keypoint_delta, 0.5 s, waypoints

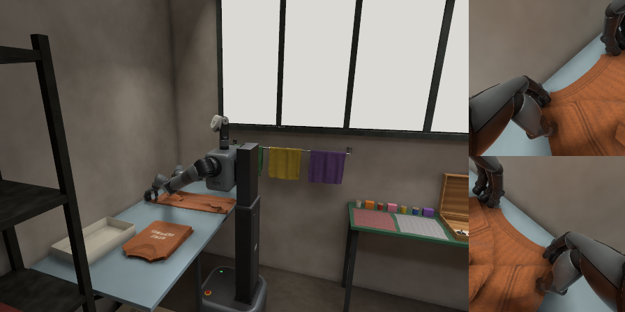R -569 861 2086, 1 100 0, -94 1 33, 42, tips 17 17 123, 26 76 125, 6 76 125, -15 76 121. L -657 861 1910, -1 100 0, 91 1 -42, 42, tips 16 -17 124, 26 -76 125, 6 -76 124, -15 -76 121. Base. Camera 1680, 0 26 97, 100 1 0

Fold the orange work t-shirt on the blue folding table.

R503505499469500510530500488t501522496i498486498m500491498r501491500 L502505499471499513530500486t502478496i499514498m500508499r501509500 B500500500
